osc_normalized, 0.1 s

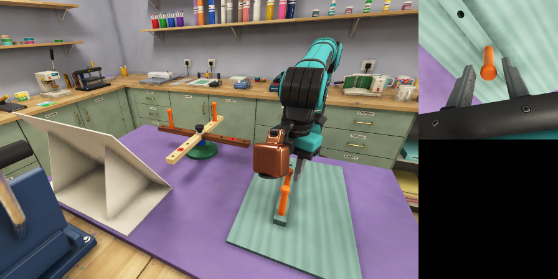R 817 41 104, 0 0 -100, 25 97 0, 38. Camera 1284 119 440, -72 -51 -47, -56 83 -5

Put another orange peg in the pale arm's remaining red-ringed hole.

[0.000, 0.000, 0.000, 0.000, 0.000, 0.000, 0.30]
